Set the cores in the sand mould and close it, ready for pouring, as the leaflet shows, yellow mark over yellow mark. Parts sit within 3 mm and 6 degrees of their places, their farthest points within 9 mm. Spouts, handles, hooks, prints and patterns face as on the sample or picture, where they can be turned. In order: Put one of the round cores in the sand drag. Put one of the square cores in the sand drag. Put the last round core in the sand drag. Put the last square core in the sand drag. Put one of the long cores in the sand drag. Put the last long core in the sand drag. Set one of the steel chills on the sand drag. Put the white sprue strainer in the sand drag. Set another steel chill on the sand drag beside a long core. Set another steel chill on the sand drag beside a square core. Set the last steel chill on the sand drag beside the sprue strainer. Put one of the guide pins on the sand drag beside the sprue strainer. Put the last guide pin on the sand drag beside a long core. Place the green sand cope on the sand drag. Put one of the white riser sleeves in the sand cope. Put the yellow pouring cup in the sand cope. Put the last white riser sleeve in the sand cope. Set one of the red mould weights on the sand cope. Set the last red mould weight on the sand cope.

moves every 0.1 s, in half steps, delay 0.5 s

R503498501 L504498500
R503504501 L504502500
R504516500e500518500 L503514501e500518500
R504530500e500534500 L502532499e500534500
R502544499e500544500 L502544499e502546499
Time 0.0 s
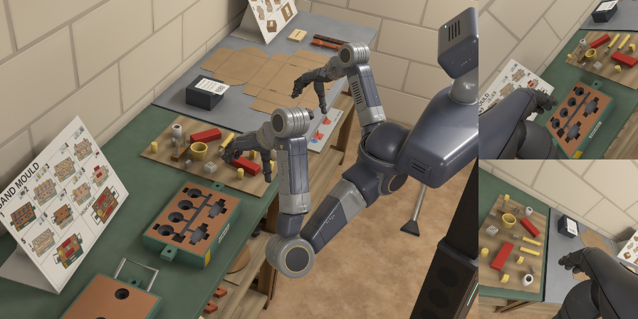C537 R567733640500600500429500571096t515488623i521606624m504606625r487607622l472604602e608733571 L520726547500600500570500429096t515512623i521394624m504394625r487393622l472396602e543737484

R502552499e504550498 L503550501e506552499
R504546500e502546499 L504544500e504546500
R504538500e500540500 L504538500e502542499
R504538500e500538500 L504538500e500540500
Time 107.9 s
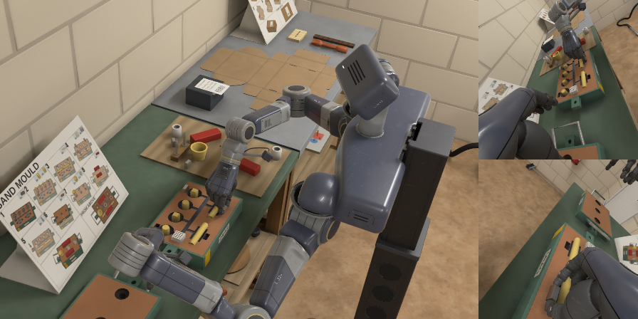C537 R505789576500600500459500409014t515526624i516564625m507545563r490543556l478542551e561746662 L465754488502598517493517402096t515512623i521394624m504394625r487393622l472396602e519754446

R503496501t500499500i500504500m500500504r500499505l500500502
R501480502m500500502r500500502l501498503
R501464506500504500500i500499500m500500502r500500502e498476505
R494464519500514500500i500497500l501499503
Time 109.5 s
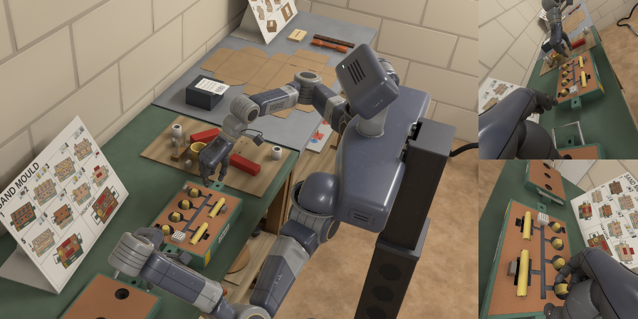C537 R495777596500600500418500442020t515522624i515572625m506543574r490540566l479539559e569736668 L465754488502598517493517402096t515512623i521394624m504394625r487393622l472396602e519754446

R480494550500536500500
R479494548500536500500
R478494549503536501500
R478494549503538501500e492486497
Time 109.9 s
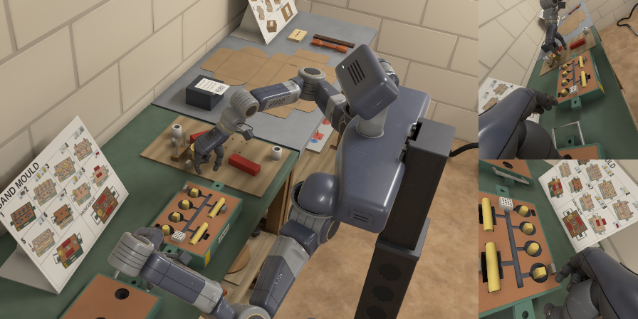C537 R490775606500600500405500468020t515522624i515572625m506543574r490540566l479539559e571733669 L465754488502598517493517402096t515512623i521394624m504394625r487393622l472396602e519754446

R479496548500538500500e492486497
R479496548500536500500e486488494
R479498548500536500500e486488494
R478496549501536502500
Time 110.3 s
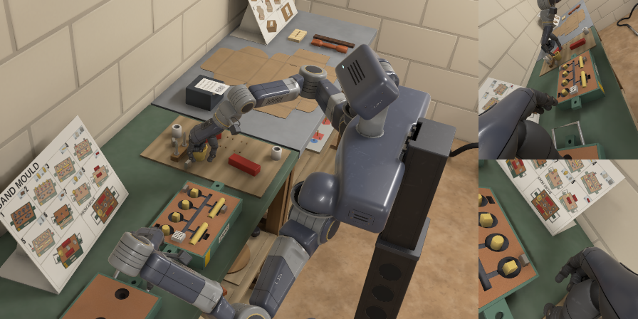C537 R485774617500600500400500495020t515522624i515572625m506543574r490540566l479539559e571731670 L465754488502598517493517402096t515512623i521394624m504394625r487393622l472396602e519754446

R478498549501536502500
R479500548500538500500
R479500548500538500500
R479500548500536500500
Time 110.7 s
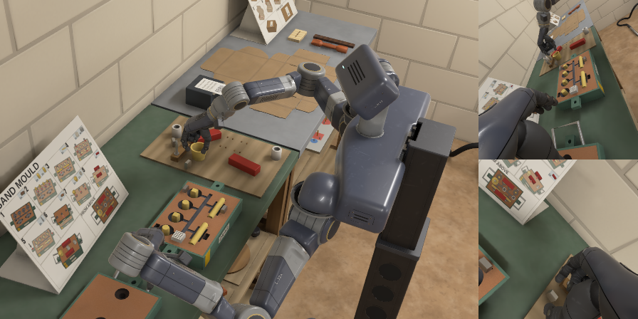C537 R479773628500600500403500524020t515522624i515572625m506543574r490540566l479539559e569728669 L465754488502598517493517402096t515512623i521394624m504394625r487393622l472396602e519754446

R479502548502536499500
R479504548503536501500e471490483
R478504549501536502500
R478506549500538500500
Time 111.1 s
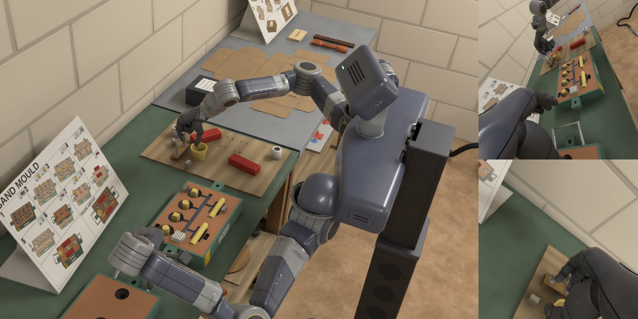C537 R474773639500600500414500551020t515522624i515572625m506543574r490540566l479539559e565728667 L465754488502598517493517402096t515512623i521394624m504394625r487393622l472396602e518754446

R479512548500538500500
R479514548501536502500
R479518548501536502500
R481528547500536500500
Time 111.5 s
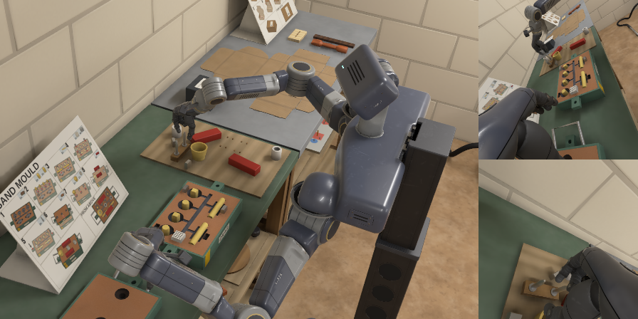C537 R468774650500600500431500573020t515522624i515572625m506543574r490540566l479539559e559726663 L465754488502598517493517402096t515512623i521394624m504394625r487393622l472396602e519754446

R481536543500532500500
R488538529503522501500e472516471
R496538515503510501500e483510484
R501522506501504502500e494510492
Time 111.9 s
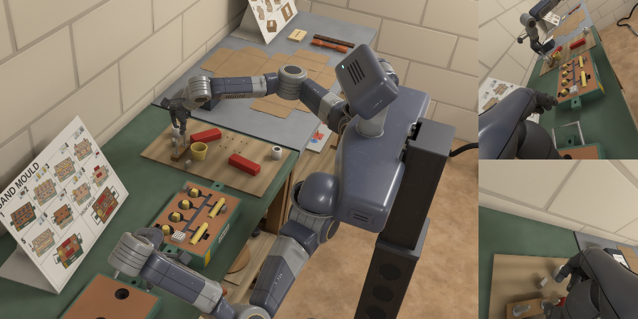C537 R463777661500600500455500589020t515522624i515572625m506543574r490540566l479539559e552728658 L465754488502598517493517402096t515512623i521394624m504394625r487393622l472396602e519754446

Re498508496
hold
hold
R502512499
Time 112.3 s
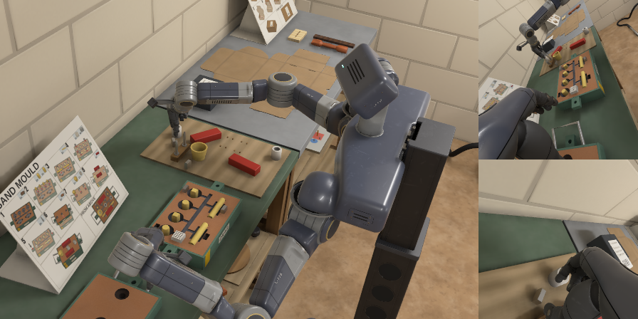C537 R460786667501600500471500596020t515522624i515572625m506543574r490540566l479539559e546731653 L465754488502598517493517402096t515512623i521394624m504394625r487393622l472396602e519754446

R502526499500502500500
R503532501
R503530501
R504524498
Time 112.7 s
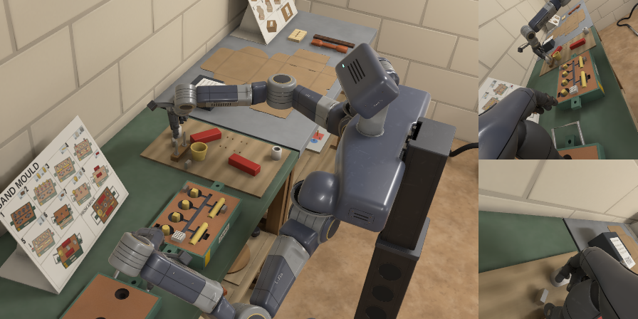C537 R460787667500600500472500596020t515522624i515572625m506543574r490540566l479539559e546732652 L465754488502598517493517402096t515512623i521394624m504394625r487393622l472396602e519754446

R502516499498500501500
R503508501
hold
hold
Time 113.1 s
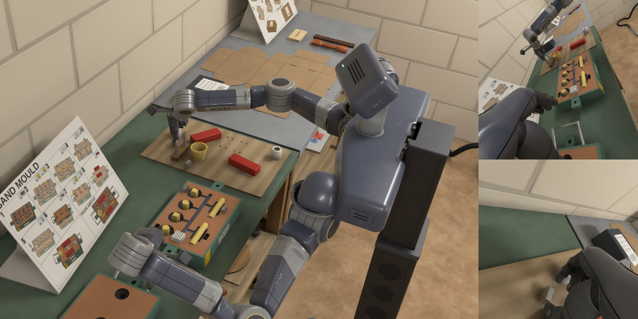C537 R460793667500600500472500596020t515522624i515572625m506543574r490540566l479539559e546736651 L465754488502598517493517402096t515512623i521394624m504394625r487393622l472396602e519754446

Rt500504500i500497500
Rt500505500i500496500
Ri500496500
Rt500504500i500496500
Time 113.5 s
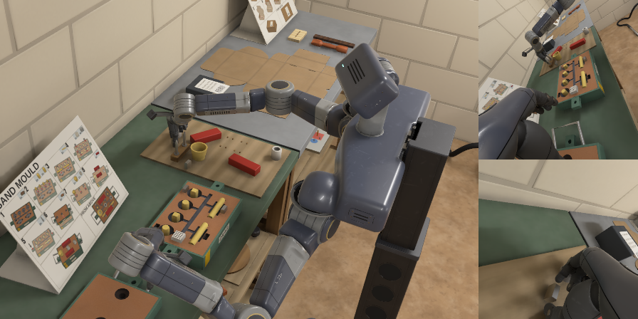C537 R459796667500600500472500596020t515522624i515572625m506543574r490540566l479539559e546737651 L465754488502598517493517402096t515512623i521394624m504394625r487393622l472396602e519754446

Rt500504500i500496500
Rt500504500i500496500
Rt500504500i500496500
Rt500503499i500497499
Rt501508498i501492498m500500498r500501498l500501498
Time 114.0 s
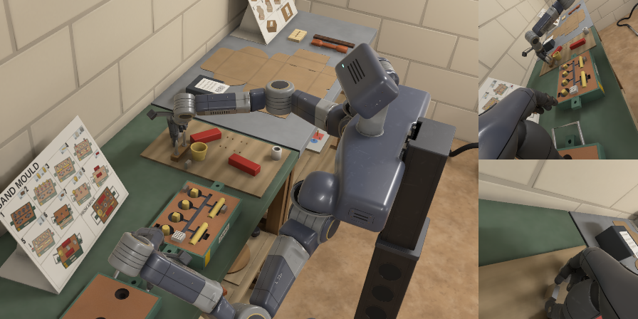C537 R459796667500600500472500596013t515527624i515568625m506543574r490540566l479539559e546737651 L465754488502598517493517402096t515512623i521394624m504394625r487393622l472396602e519754446

Rt501513496i502487496m500500497r500500497l501500497
R504494500t501513496i502487496m500500497r500500497l501500497
R504474498500498500500t501514496i502486496m500500497r500500497l501500497
R503452496500496500500m500500497r500500497e497474504
R502430481500488500500m500500497r500500497l500500498e504462509
R503418465500478500500m500500497r500500497l500500498e509458513
R503428452500470500500
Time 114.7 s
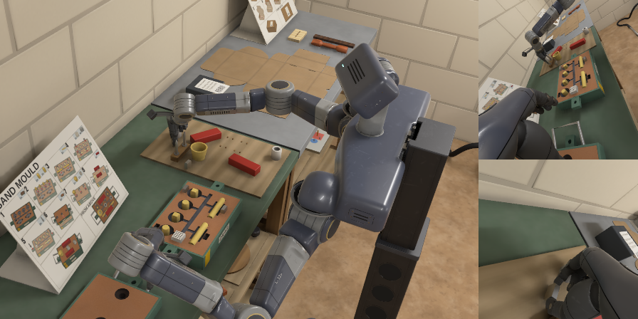C537 R459796667500600500472500596008t515531624i515565625m506543572r490540564l479539557e546737651 L465754488502598517493517402096t515512623i521394624m504394625r487393622l472396602e519754446

R502446445500464500500m500500497r500501497l500501498
R502460445500464500500
R502470445498464501500m500500497
R501476444497464499500
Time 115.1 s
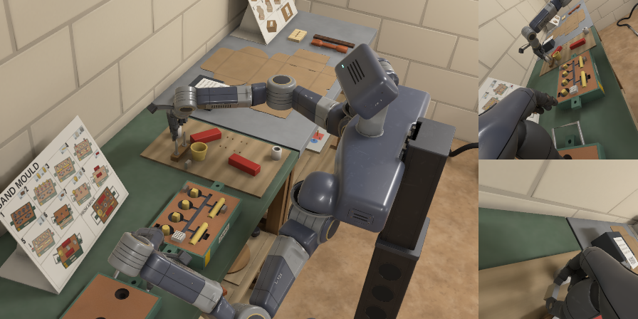C537 R459784664500600500466500594008t515531624i515564625m506543568r490540560l479539554e548729654 L465754488502598517493517402096t515512623i521394624m504394625r487393622l472396602e519754446

R501480444500464500500m500501498r500501499l500501499e504490503
R501484444500464500500
R502488445500464500500
R502490445498464501500m500501500r499502499l500501500
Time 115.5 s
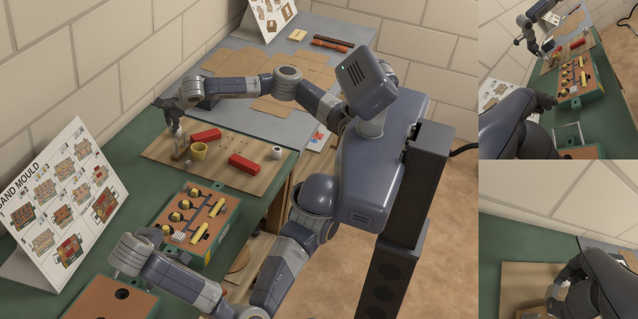C537 R459773652500600500442500582008t515531624i515564625m507543565r490541557l479540552e550726656 L465754488502598517493517402096t515512623i521394624m504394625r487393622l472396602e519754446

R502490445498464501500
R503492443500464500500e496498497
R503496443500464500500
R501498444498464501500
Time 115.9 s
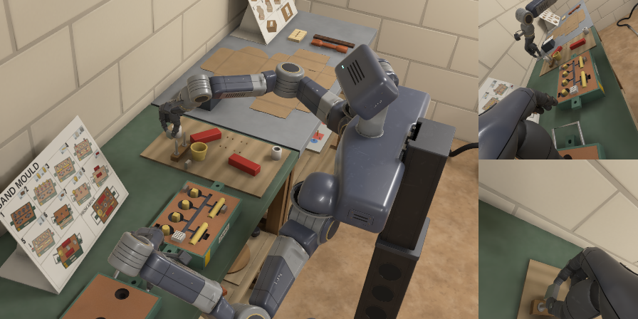C537 R459769639500600500422500563009t515531624i515564625m507544563r490542556l478541551e551724657 L465754488502598517493517402096t515512623i521394624m504394625r487393622l472396602e519754446

R501500444497464499500
R501498444500464500500
R502498445500464500500
R502500445498464501500e488506490
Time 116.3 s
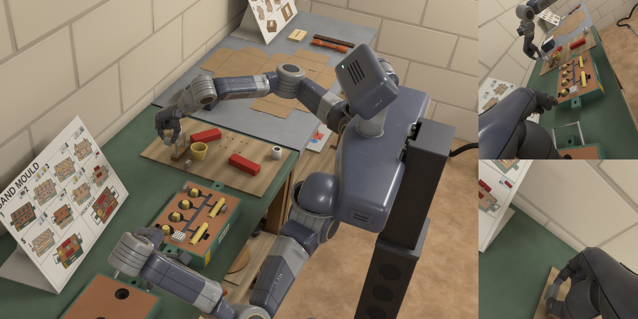C537 R459767626500600501408500538009t515531624i515564625m507545563r489543556l478542551e551725657 L465754488502598517493517402096t515512623i521394624m504394625r487393622l472396602e519753446

R502502445498464501500
R504502445500464500500
R501502444498464501500
R501506444498464501500
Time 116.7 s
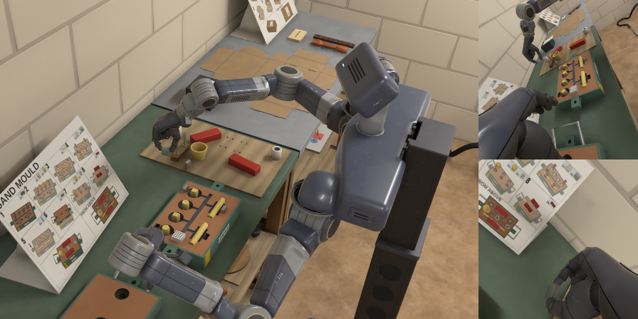C537 R458767614500600500401500511009t515531624i515564625m507545563r489543556l478542551e549727655 L465754488502598517493517402096t515512623i521394624m504394625r487393622l472396602e519754446

R502506445500464500500
R503506443500464500500e478510473
R503508443498466501500e481506476
R502510445498466501500e479512472
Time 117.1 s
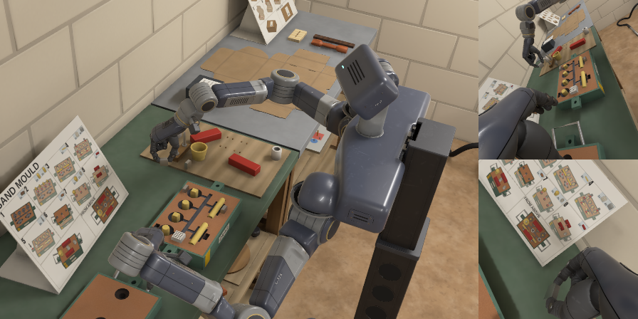C537 R458768601500600500401500483009t515531624i515564625m507545563r489543556l478542551e546730652 L465754488502598517493517402096t515512623i521394624m504394625r487393622l472396602e519754446

R502510445500464500500
R504510445500464500500
R503512443498464501500
R501514444498464501500
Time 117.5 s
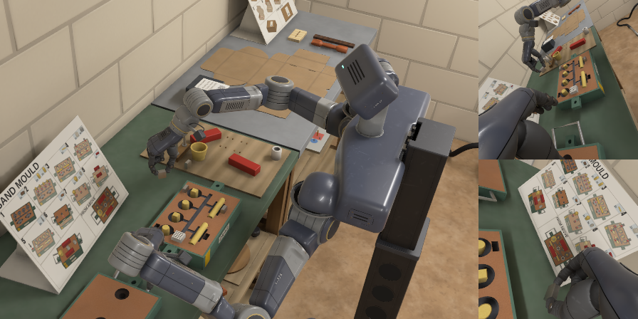C537 R458770588500600500410500457009t515531624i515564625m507545563r489543556l478542551e542732647 L465754488502598517493517402096t515512623i521394624m504394625r487393622l472396602e519754446

R502516445501464502500
R504518449501466502500
R503518452500468500500
R502520459500472500500
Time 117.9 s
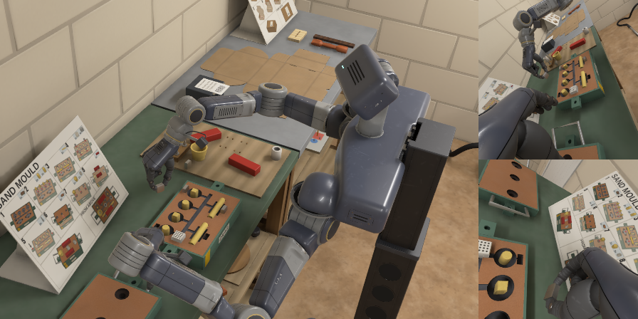C537 R458772575500600500425500434009t515531624i515564625m507545563r489543556l478542551e537735639 L465754488502598517493517402096t515512623i521394624m504394625r487393622l472396602e519754446

R502522463498476501500e487504460
R503524474498484501500
R503526487500490500500
R503518496
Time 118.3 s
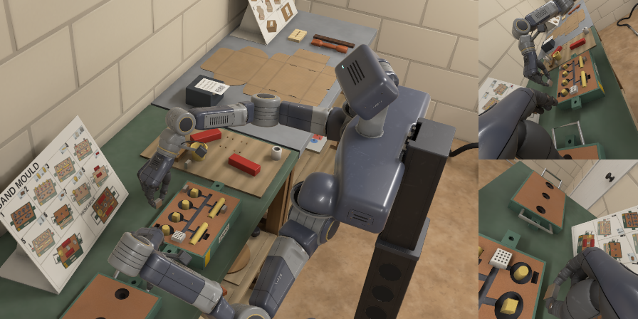C537 R457776563500600500445500416009t515531624i515564625m507545563r489543556l478542551e532738629 L465754488502598517493517402096t515512623i521394624m504394625r487393622l472396602e519754446

R504504498
hold
hold
hold
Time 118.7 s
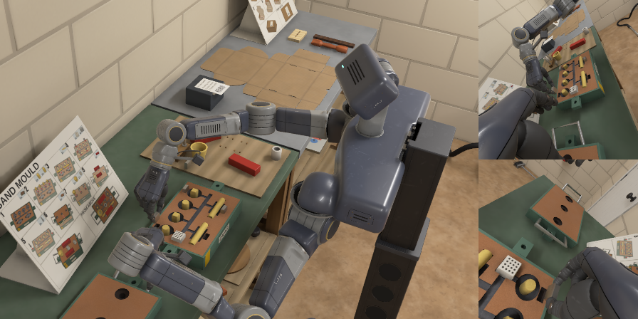C537 R457782556500600500459500409009t515531624i515564625m507545563r489543556l478542551e530740622 L465754488502598517493517402096t515512623i521394624m504394625r487393622l472396602e519754446

hold
hold
R504496503
hold
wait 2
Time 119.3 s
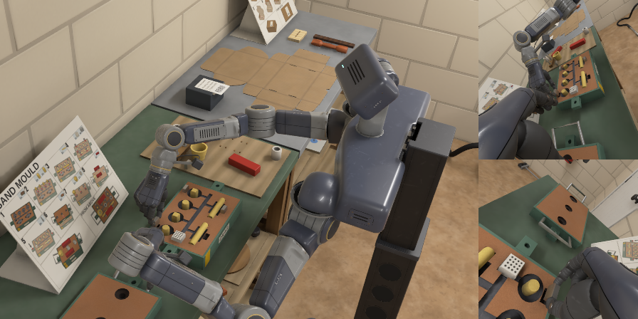C537 R457784556501600500460500408009t515531624i515564625m507545563r489543556l478542551e530741622 L465754488502598517493517402096t515512623i521394624m504394625r487393622l472396602e519754446

R505500502501500502500
R505502502502502504500
R505506502500502504500
R505508502
R504508503
R501508502
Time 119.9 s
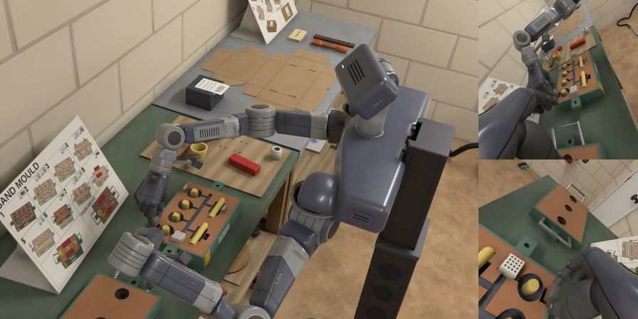C537 R457784556500600500460500408009t515531624i515564625m507545563r489543556l478542551e530741622 L465754488502598517493517402096t515512623i521394624m504394625r487393622l472396602e519754446

R503508501
R504508500
R503508501
R503508501
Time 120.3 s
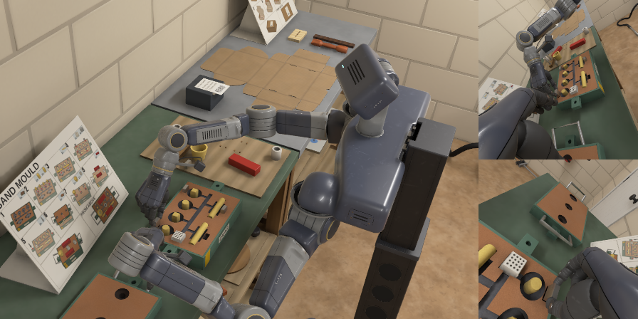C537 R458786556498600500460499409009t515531624i515564625m507545563r489543556l478542551e531742624 L465754488502598517493517402096t515512623i521394624m504394625r487393622l472396602e519754446

R503504501
hold
hold
R503500501t501507498i501493498
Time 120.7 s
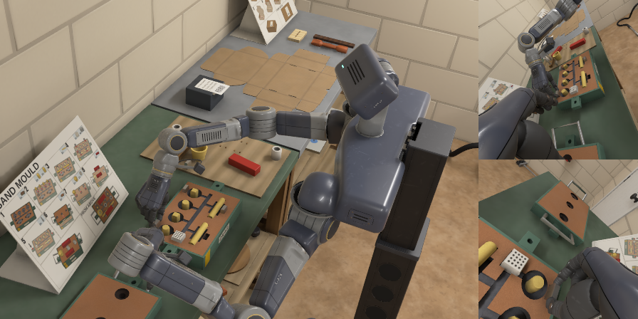C537 R457788556498600500460499409009t515531624i515564625m507545563r489543556l478542551e531743623 L465754488502598517493517402096t515512623i521394624m504394625r487393622l472396602e519754446

Rt501500500i500499500
Rt500498500i500502500
Rt500498500i500503500
Rt500497500i500504500
Rt500497500
Rt500496500
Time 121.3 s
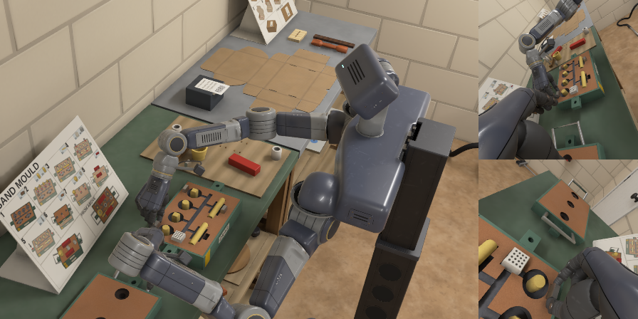C537 R457788556498600500460499409011t515529624i515565625m507545563r489543556l478542551e531744623 L465754488502598517493517402096t515512623i521394624m504394625r487393622l472396602e519754446

hold
R504488503
R504470504t500498500
R508460521503502505500t500499500m500499504r500498504l501498502
R516466550506504513500m500498507r500499503l500499503e516484555
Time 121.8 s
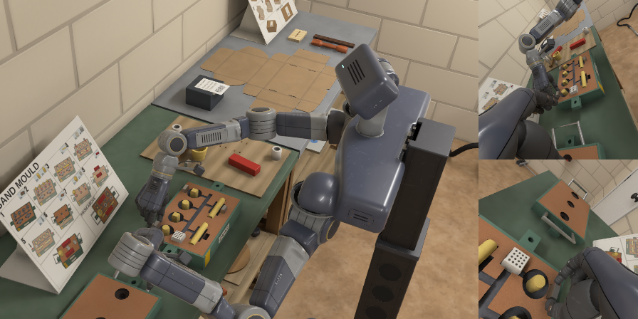C537 R457789556498600500460499409015t515527624i515569625m507545563r489543556l478542551e531744623 L465754488502598517493517402096t515512623i521394624m504394625r487393622l472396602e519754446

R523474578508506516500m500498507r500498507l501498505
R527482594510508520500m500500506r500500504l500499503
R529488602511508521500m500500502r500500504e556504586
R530492604511508521500m500500502r500500502l500500502e564504582
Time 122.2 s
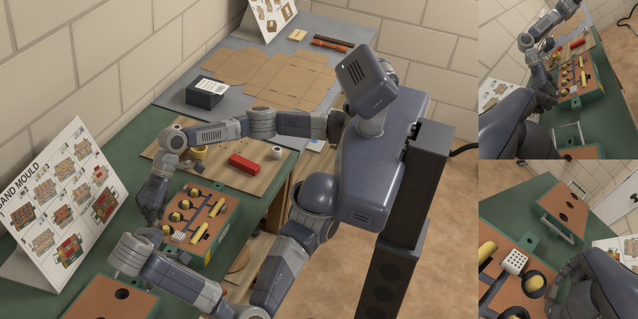C537 R458785557498600500460499409018t515524624i515569625m507545563r489543556l478542551e531742626 L465754488502598517493517402096t515512623i521394624m504394625r487393622l472396602e519754446

R530496604513508522500m500500502r500500502e565506572
R527500603513508522500r500500502e568508564
R527502603513508521500m500501502l501500502
R528504605513508521500r500499501
